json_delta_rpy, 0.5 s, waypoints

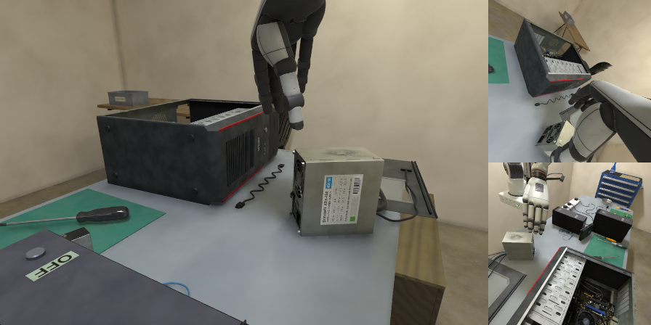R 413 505 238, 11 -13 -99, 78 63 0, 118, tips 21 -3 177, 30 136 178, 6 136 178, -18 137 173, -38 133 153. Camera -50 318 314, 82 46 -33, 49 -87 -1

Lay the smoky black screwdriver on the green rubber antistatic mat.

{"arm": {"position": {"x": 70.0, "y": -79.9, "z": -44.7}, "rotation": {"roll": -4.2, "pitch": -3.4, "yaw": -2.2}, "grip": 0.86, "thumb": {"thumb_x": 0.1, "thumb_y": 0.1, "thumb_z": 0.0}, "index": {"index_x": -0.1, "index_y": -0.5, "index_z": -0.1}, "middle": {"middle_x": 0.3, "middle_y": 0.2, "middle_z": 0.0}, "ring": {"ring_x": 0.1, "ring_y": -0.5, "ring_z": -0.1}, "little": {"little_x": -1.3, "little_y": 4.1, "little_z": -1.3}}}
